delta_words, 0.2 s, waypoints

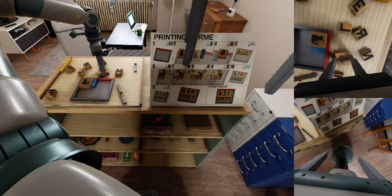R 138 137 195, 0 100 0, 83 0 -56, 128. L -245 436 622, 0 100 0, -29 0 96, 55. Base. Camera 470, 0 73 68, 100 0 0

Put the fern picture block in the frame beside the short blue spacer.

R tipaway 0 L up 7 away 1 tipaway 0 close 4 B500500500
